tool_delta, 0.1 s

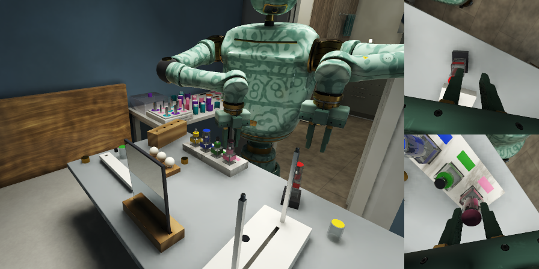R 109 370 758, 0 100 0, 97 0 24, 30. L 329 296 605, 0 100 -1, 81 0 -58, 28. Base. Camera 1275, 1 41 91, 100 -2 0

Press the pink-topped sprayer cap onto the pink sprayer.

R501500509500500500470 L499500500 B500500500
